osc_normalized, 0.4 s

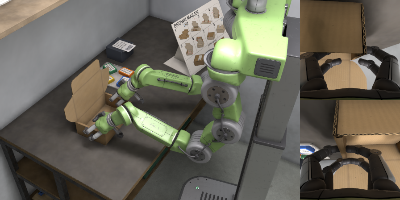R 578 -45 62, 62 -4 -78, 11 99 4, 4, tips 19 -24 131, 18 -3 128, -18 5 132, -18 -4 132. L 603 154 59, 73 -11 -67, 15 99 0, 42, tips 18 30 130, 18 -29 131, -18 -29 130, -18 29 130. Base. Camera 11 1127 1202, 24 -71 -66, -95 -32 0

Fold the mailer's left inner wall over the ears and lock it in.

[0.000, 0.000, 0.000, 0.000, 0.000, 0.000, 1.00, 0.000, 0.000, 0.000, 0.006, 0.004, 0.005, 0.000, 0.000, 0.000, 0.000, 0.000, 0.000, -0.005, 0.002, 0.032, -0.024, -0.161, -0.002, 0.33, 0.000, 0.000, 0.000, 0.000, 0.000, 0.000, 0.000, -0.001, 0.006, 0.000, 0.000, 0.000, 0.000, 0.000, 0.000]
